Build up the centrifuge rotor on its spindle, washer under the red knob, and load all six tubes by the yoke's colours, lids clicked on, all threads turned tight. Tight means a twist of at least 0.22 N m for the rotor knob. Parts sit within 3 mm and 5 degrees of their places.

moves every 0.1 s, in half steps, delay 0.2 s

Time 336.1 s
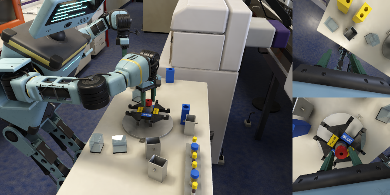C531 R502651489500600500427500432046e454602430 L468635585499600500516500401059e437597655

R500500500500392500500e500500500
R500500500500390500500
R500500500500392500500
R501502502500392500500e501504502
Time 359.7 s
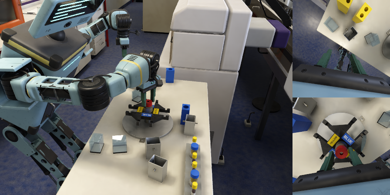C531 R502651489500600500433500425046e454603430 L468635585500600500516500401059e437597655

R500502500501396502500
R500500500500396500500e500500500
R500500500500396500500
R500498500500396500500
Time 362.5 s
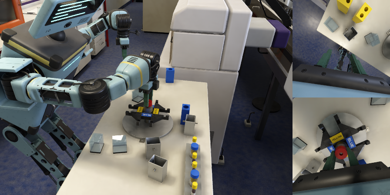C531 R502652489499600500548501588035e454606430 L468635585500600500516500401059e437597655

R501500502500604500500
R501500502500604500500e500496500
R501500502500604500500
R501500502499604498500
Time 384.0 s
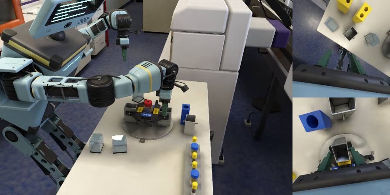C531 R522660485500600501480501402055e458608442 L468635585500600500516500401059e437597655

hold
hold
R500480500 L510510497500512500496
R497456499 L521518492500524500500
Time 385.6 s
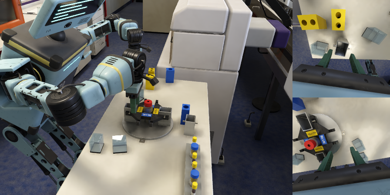C531 R488640462501600502479502402055e437599402 L483653580499600500460500408055e448600649

R405490437e413502437
R407492436
R407490436
R408490438
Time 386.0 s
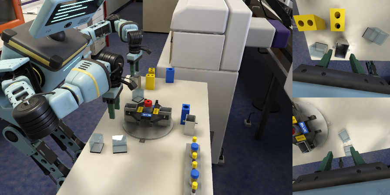C531 R465637447500600501479501402055e419599387 L483656579499600500460499409055e448600649

R413490442
R422492446499502503500
R445494460
R464496474
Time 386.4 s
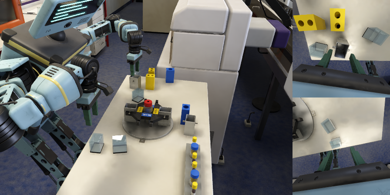C531 R446635434500600501479501402055e398601378 L483656579499600500460499408055e448600649

R484498488
hold
hold
L503518501
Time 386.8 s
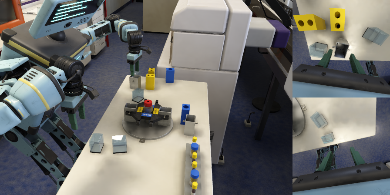C531 R437634428500600501478501402055e386603375 L483656579499600500460499408055e448600649

L503536501
L503542501
L501534502
L500520500
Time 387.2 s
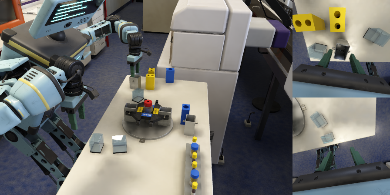C531 R437634428499600501478501402055e387603375 L483660579499600500460499408055e448601649

L500508500
hold
L500500500502500499478
hold
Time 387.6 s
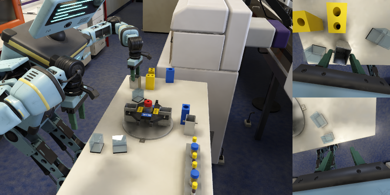C531 R437634428499600501478501402055e387603375 L483664580499600500460499408055e448603649

hold
hold
hold
hold
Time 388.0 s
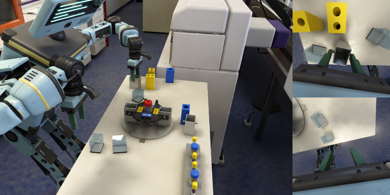C531 R437634428499600501478501402055e387603375 L483665580500600500460500408055e449603648

hold
hold
L502480499500502500500
L501458495500504500500
L507436480499512498500
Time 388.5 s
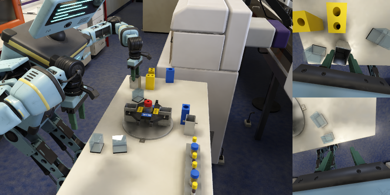C531 R437634428499600501478501402055e387603375 L483664580500600501460500409043e449603648

L511426463499520498500e524462474
L517434446500528500500
L518452436501534502500
L521472432500538500500
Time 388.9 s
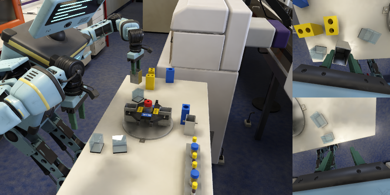C531 R437634428499600501478501402055e387603375 L485651574501600500450500414043e451598646

L522480434500538500500
L520486435500536500500
L521490432500536500500
L522492434499538498500e536486442
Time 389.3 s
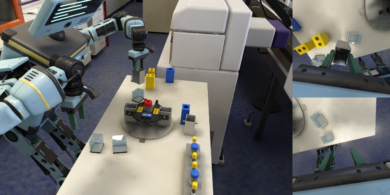C531 R437634428499600501478501402055e387603375 L490645560500600500428500430043e462592634

L520492435497538499500e531486442
L520490435500536500500e531488438
L520490435500536500500e530494436
L521490432500538500500e527496438
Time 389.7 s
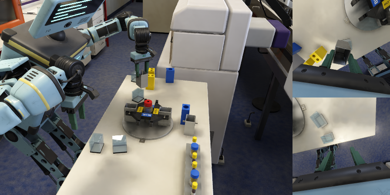C531 R437634428499600501478501402055e387603375 L494643546500600500412500453043e470589622

L521492432499538498500e524498438
L522490434499536498500e521498437
L520490435500536500500e518500436
L520490435500536500500e516500433
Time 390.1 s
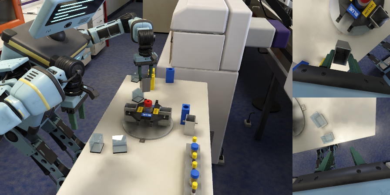C531 R437634428499600501478501402055e387603375 L498641531500600500402500479043e476589608

L520494435500536500500e514502432
L520496435499536498500e510502434
L518502439500534500500e507502436
L514512460500524500500
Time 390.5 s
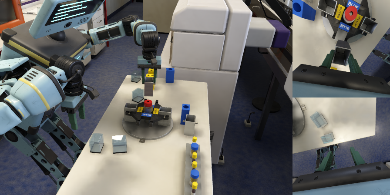C531 R437634428499600501478501402055e387603375 L503640517499600500400499506043e479589593

L506522483
L502518496499502498500
R498500501 L500504500
hold
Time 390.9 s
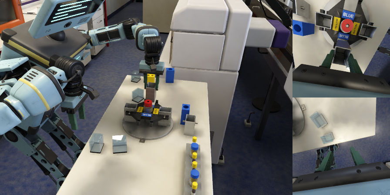C531 R437634428499600501478501402055e387603375 L505643510500600500402500520043e481590584

hold
hold
hold
L500506500
L498512501498498501500
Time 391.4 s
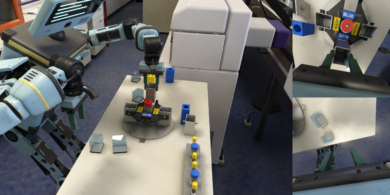C531 R437634428499600501478501402055e386603375 L505643510500600500402500520043e481591584

L498516501
L500516500
L500524500
L500534500
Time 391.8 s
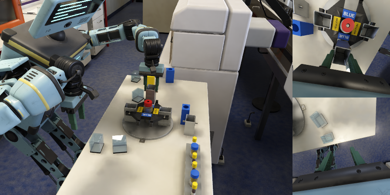C531 R437634428499600501478501402055e386603375 L505645510500600499402500520043e481592584

L500544500
L500546500
L498544501
L500538500e501510502
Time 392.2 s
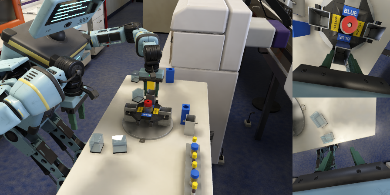C531 R437634428499600501478501402055e386603375 L505654510500600499402500520043e482596585

L500528500e500504500
L500514500e501508502
L500506500e501508502
Le500500500
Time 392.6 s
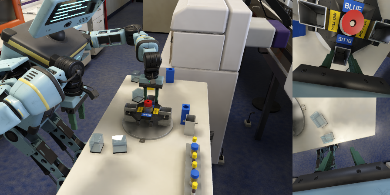C531 R437634428499600501478501402055e386603375 L505661510500600499402500520043e482599585

L500500500
hold
L500502500500500500512
hold
